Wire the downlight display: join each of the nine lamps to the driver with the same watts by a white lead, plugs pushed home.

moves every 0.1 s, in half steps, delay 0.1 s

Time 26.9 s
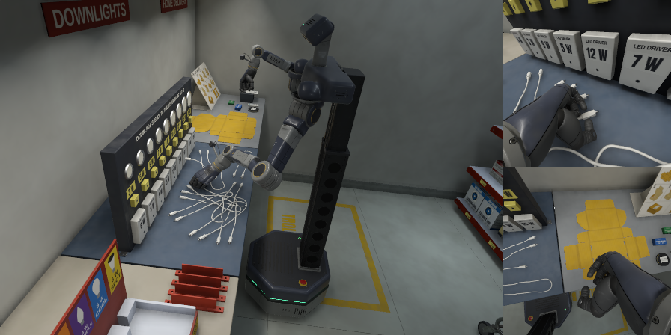C531 R508643696522582447435553555010t517529606i518565608m506543575r490541566l479539559e587614719 L454719562466588532569500572011t517471606i517435608m507456574r490460566l479461559e529661498

hold
Lt500500501
hold
Lt500496501i500504501
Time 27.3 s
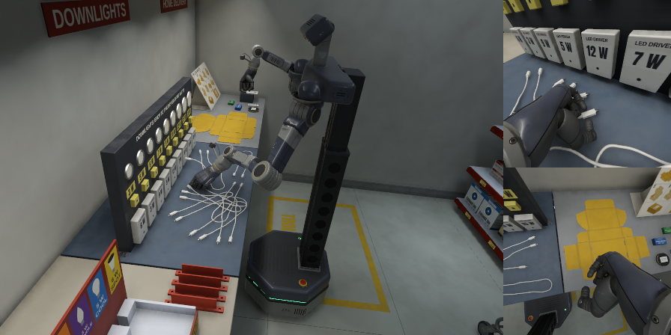C531 R508643696522582447435553555010t517529606i518565608m506543575r490541566l479539559e587614719 L454719562466588532569500572010t517471606i518435608m507456574r490460566l479461559e529661498

Lt500495500
Li501505500
Li501506500
hold
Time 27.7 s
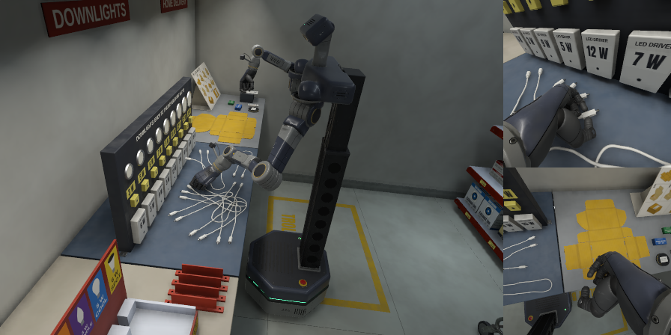C531 R508643696522582447435553555010t517529606i518565608m506543575r490541566l479539559e587614719 L453719562466588532569500572004t518467606i518440608m507456574r490460566l479461559e529661498

Lt500501501i500501500
Lt501492495i502509494m500500499r500500499l500500499
Lt503482489i504518487m500500497r500500497l500500497
L502498498t503479486i504520485
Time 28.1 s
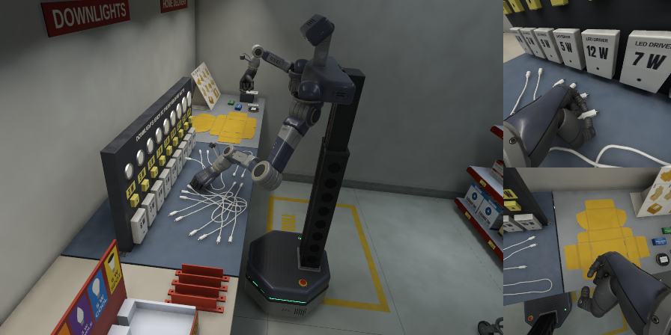C531 R508643696522582447435553555010t517529606i518565608m506543575r490541566l479539559e587614719 L454720562466588532569500572001t518465605i519443607m507456573r490460565l479461559e529661498

L502482498t502483491i503516490m500500497r500500497l501500497
L502466498t501486493i503514492m500500497r500500497
L502450502504496498500t501489495i502512494m500500497l501499498e490488496
L500444506506490496500t501489494m500500497r500500497l500500498e482490502
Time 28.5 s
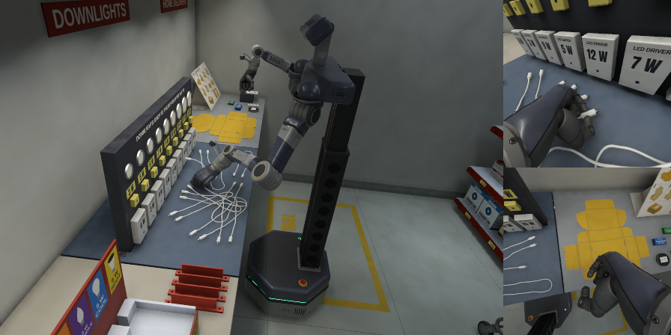C531 R508643696522582447435553555010t517529606i518565608m506543575r490541566l479539559e587614719 L454715562466588532569500572000t518465605i519443607m507456569r490460561l479460555e528660497

L498456514510484492500m500500497l500500498
L498472520514478488500m500500497r500499497l500500498
L498486524518472486500t503487492i497512492m500500497l500499498
L498494526520470486500t504484490i498514490r500499498
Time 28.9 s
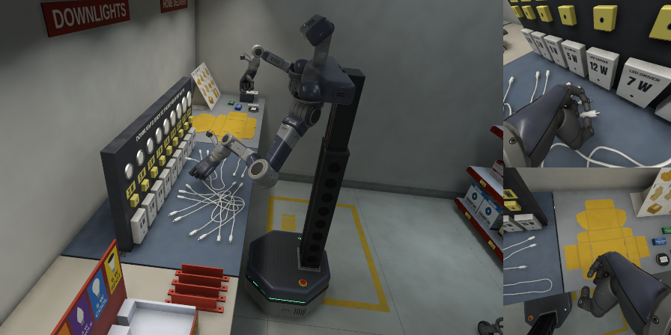C531 R508643696522582447435553555010t517529606i518565608m506543575r490541566l479539559e587614719 L453707565468588536558488581000t516465606i524444607m507456565r490460558l479460553e524662503

L498496526522470486500t504487492i498512493m500499498r500499498l500499499e481510536
L498496524522472488500i499512493l500499499
L496496524522472490500t504488493i502511494r499499499
L498496526522470490500r499498499
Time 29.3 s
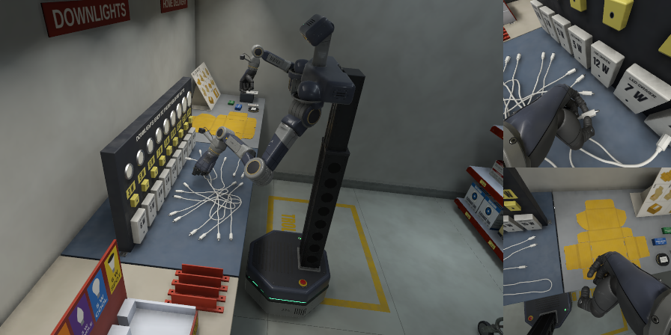C531 R508643696522582447435553555010t517529606i518565608m506543575r490541566l479539559e587614719 L452706572468584543537470588001t517465606i519444607m507455563r490459556l478458551e521664510

L498494524524470492500
L494496524524472494500
L488502522520476494500
L480508518516480496500e484496520
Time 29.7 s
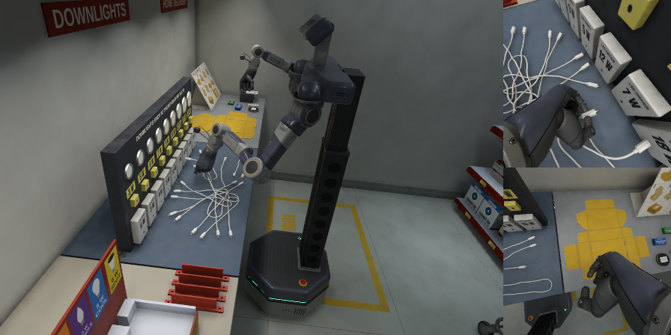C531 R508643696522582447435553555010t517529606i518565608m506543575r490541566l479539559e587614719 L450705578462578549515453587001t518465606i519444607m507455563r490457556l478458551e520666517

L466514511510488500500
L458518507506494500500
L466518503
L478512500
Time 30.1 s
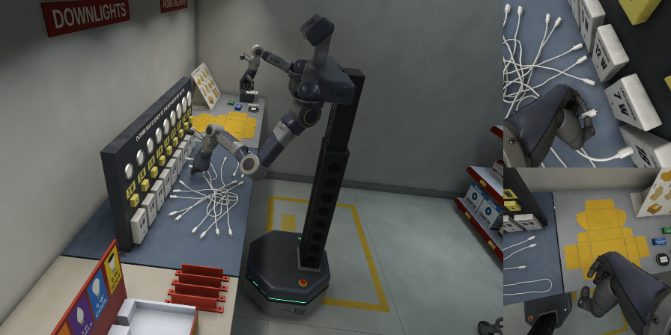C531 R508643696522582447435553555010t517529606i518565608m506543575r490541566l479539559e587614719 L443709580459576551507447584001t518465606i519444607m507455563r490457556l478458551e516665520

L490506498
L498500498
hold
hold
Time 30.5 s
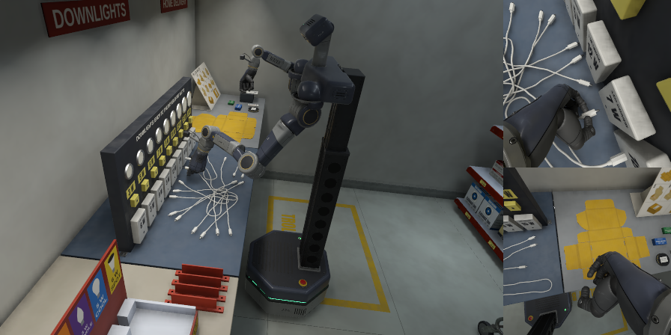C531 R508643696522582447435553555010t517529606i518565608m506543575r490541566l479539559e587614719 L440710580459576551508447584001t518465606i519444607m507455563r490457556l478458551e515664521

L492498496500504494500
L482498496500506488500
L482496498500504490500
L488498500500502496500
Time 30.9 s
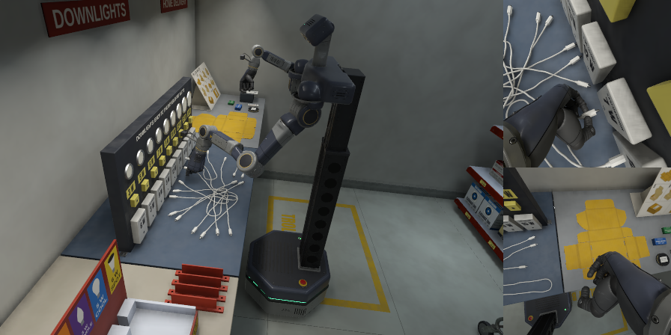C531 R508643696522582447435553555010t517529606i518565608m506543575r490541566l479539559e587614719 L438710580465578552507447584001t518465606i519444607m507455563r490457556l478458551e512662522

L490498500
L494498500
L496496498t502487493i503512493
L494496498t502484491i503515491
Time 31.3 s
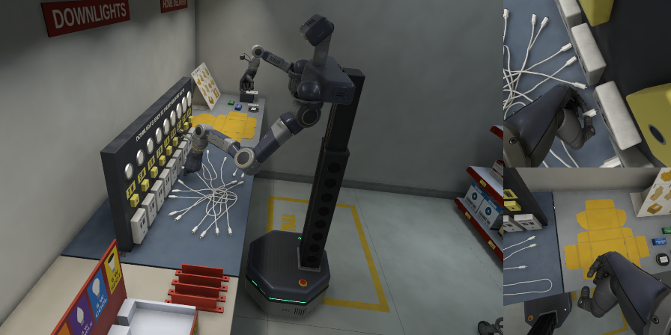C531 R508643696522582447435553555010t517529606i518565608m506543575r490541566l479539559e587614719 L436710580466578552507447584001t518465605i519444608m507455563r490457556l478458551e511661523

Lt503481489i504517489
L494498496t503479487i504519487
L494498498t504477484i505522484
L492500500t505475482i506523482
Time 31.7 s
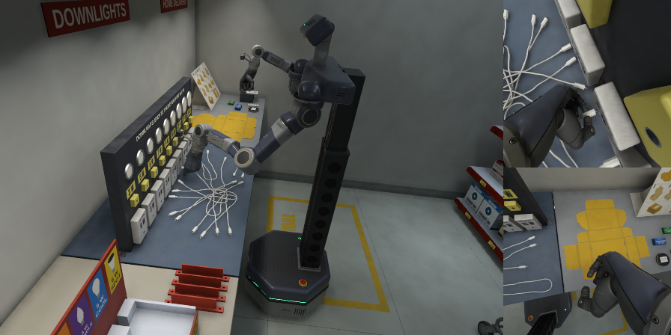C531 R508643696522582447435553555010t517529606i518565608m506543575r490541566l479539559e587614719 L436710580466578552507446584000t517465605i519443608m507455563r490457556l478458551e511661523

L492496502
L490494504
L488492502i506524481
L486490498e488486500
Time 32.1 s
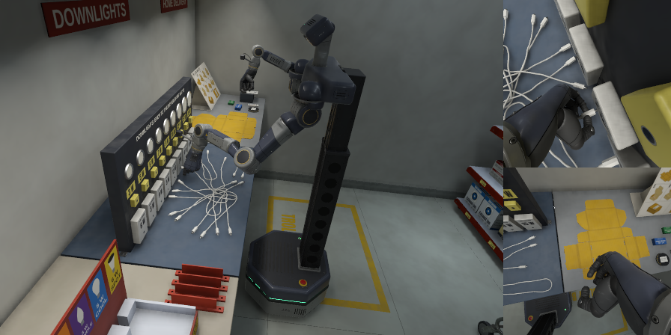C531 R508643696522582447435553555010t517529606i518565608m506543575r490541566l479539559e587614719 L435710581466578552506447584000t518464605i518443608m507455563r490457556l478458551e510660524

L480490498
L476492498
L474490502t504476483
L474490504
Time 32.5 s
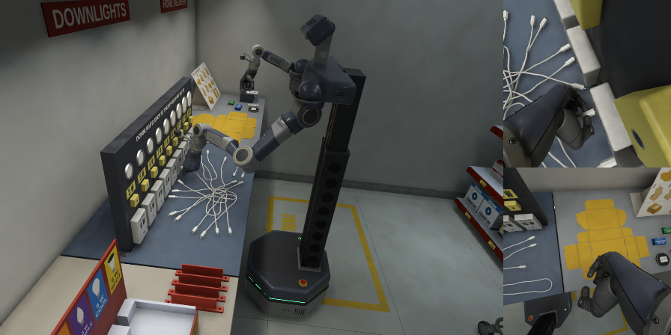C531 R508643696522582447435553555010t517529606i518565608m506543575r490541566l479539559e587614719 L434709581466578552506447584000t517464605i518443608m507455563r490457556l478458551e509659524

L478486506
L484486506
L486488504
L490490502
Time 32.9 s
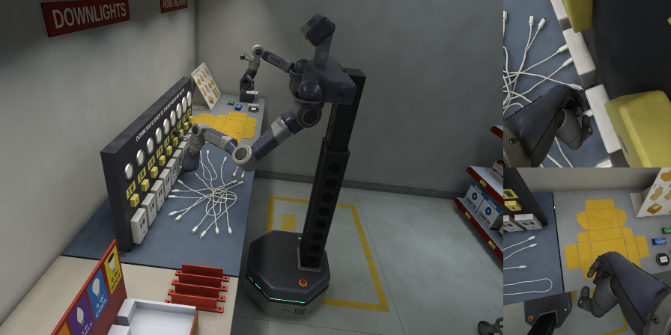C531 R508643695522582447435553555010t517529606i518565608m506543575r490541566l479539559e587614719 L433709581466579552506447584000t515462605i518442608m507455563r490457556l478458551e508658525

hold
hold
hold
L494494502t503488493i503515491
L498496500t500500499i500501500
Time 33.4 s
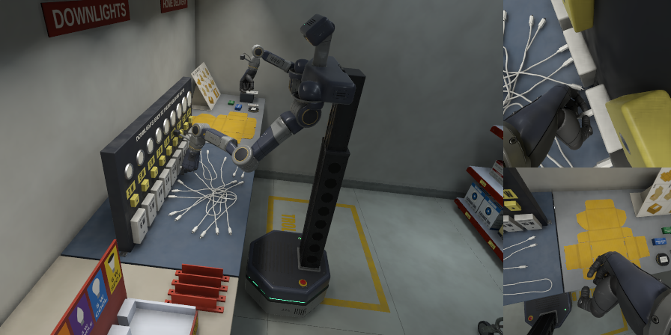C531 R508643696522582447435553555010t517529606i518565608m506543575r490541566l479539559e587614719 L433709581466578552506447584000t515463605i518442608m507455563r490457556l478458551e509659524

L500496500t500501500i500499500
Lt500503500i500498500
Lt500504500i500498499
Lt500508501i499494499m500501503r500501502l500501501
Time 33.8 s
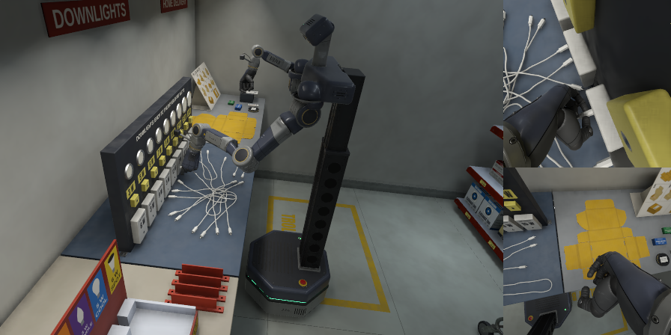C531 R508643696522582447435553555010t517529606i518565608m506543575r490541566l479539559e587614719 L433709581465578552507446584003t515465605i518439609m507455563r490457556l478458551e509659524

L506490494t501515501i498484498m500501507r501503503l501503503
L514480488t500519507i497477505m500502507r500501505l500501504
L536476479t499518514i498477517m499500506r500501504l500501503
L559476469498500498500t500517517i499488516m499500505l500500502e529516464
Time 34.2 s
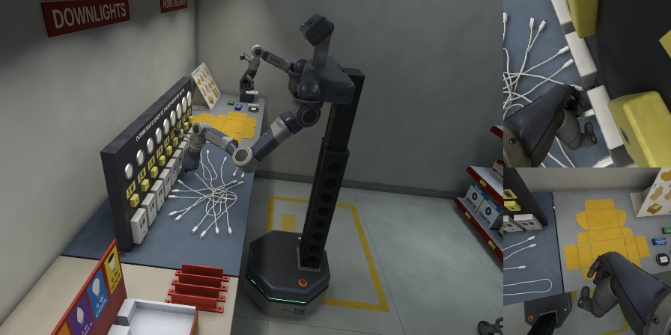C531 R508643696522582447435553555010t517529606i518565608m506543575r490541566l479539559e587614719 L435706580465578552507447584030t515483610i515418612m507457570r490459560l478460554e511660521

L565478459492500500500r500500502l500500503e533514461
L557482449486500502500t502505504i500500502m500500502r500500502e531512462
L533486437480502502500t500502501r500500502l501500502e521502466
L507488428474504504500t501501500r500500502l501500502e508492470
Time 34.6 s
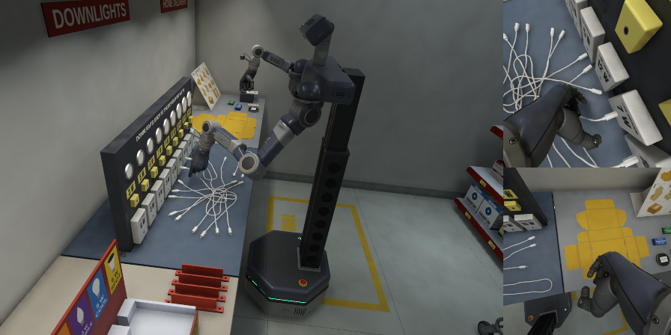C531 R508643696522582447435553555010t517529606i518565608m506543575r490541566l479539559e587614719 L447702570465581546508453588048t516496624i515409625m506457574r490459563l478460557e518663513

L479492426472506506500t499501500r500500502e494480476
L463498427472504506500r500500502e486476482
L461504437474504506500l500501501
L469512453480504504500
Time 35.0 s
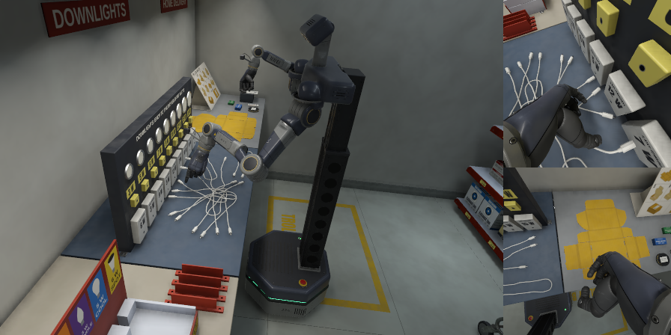C531 R508643696522582447435553555010t517529606i518565608m506543575r490541566l479539559e587614719 L442701554463588530512472595050t515497624i515409625m506457574r490459565l479460559e516659508

L480514470488502504500
L492512482494500502500
L498508490
hold
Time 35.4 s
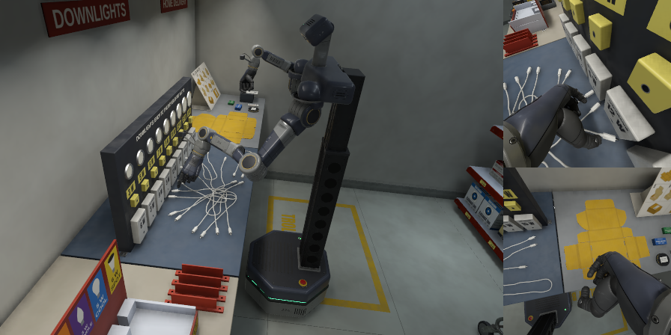C531 R508643696522582447435553555010t517529606i518565608m506543575r490541566l479539559e587614719 L438704548462590523514481597050t515497624i515409625m506457574r490459566l478461560e516658508

hold
hold
L492506502
L482516504
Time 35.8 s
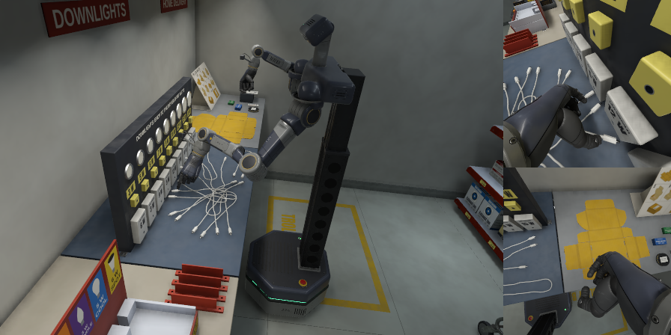C531 R508643696522582447435553555010t517529606i518565608m506543575r490541566l479539559e587614719 L437705548462590523514481597050t515497624i515409625m506457574r490459566l478461560e516658508

L482524504
L488528502
L494526500
L500520500500500502500e498500504
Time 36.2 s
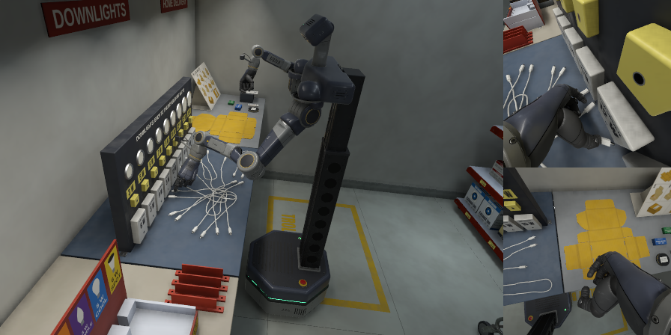C531 R508643696522582447435553555010t517529606i518565608m506543575r490541566l479539559e587614719 L434711549462590523514481597050t515497624i515409625m506457574r490459566l478461560e515659511

L506510508
L510500518
L512492526
L510484524498500500500
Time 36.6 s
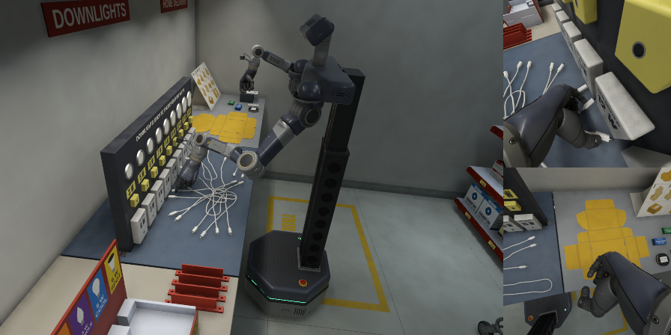C531 R508643696522582447435553555010t517529606i518565608m506543575r490541566l479539559e587614719 L435712553462589523514481597050t515497624i515409625m506457574r490459566l478461560e514659513

L506476498496500502500
L505472464492500504500
L505484430484500508500e519496462
L507500412480498512500e527498458
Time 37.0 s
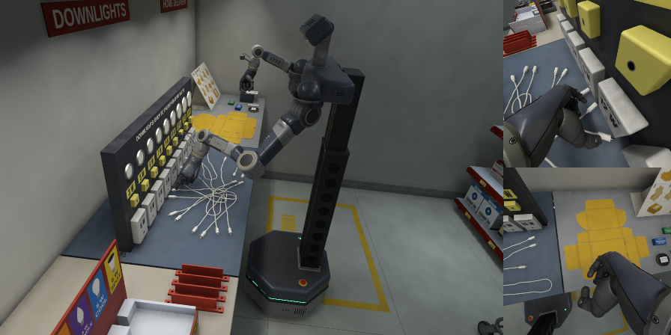C531 R508643696522582447435553555010t517529606i518565608m506543575r490541566l479539559e587614719 L436707546459590517515488598050t515497624i515409625m506457574r490459566l478461560e515658509

L507508418482498512500e529502462
L505508436486500508500
L505504464492500504500
L502500488
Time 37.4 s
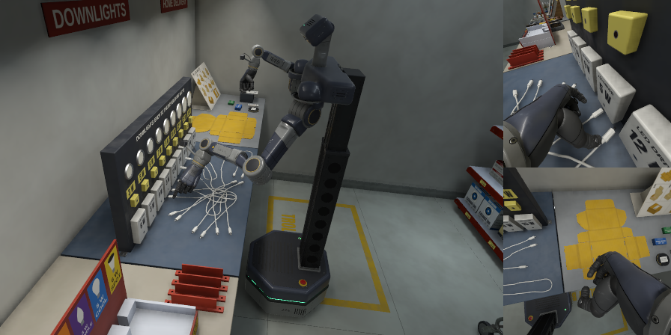C531 R508643696522582447435553555010t517529606i518565608m506543575r490541566l479539559e587614719 L436709532453588507514500599050t515497624i515409625m506457574r490459566l478461560e521659503

hold
hold
L500500500t500499499i500503497
L498502498t501493494i501512484
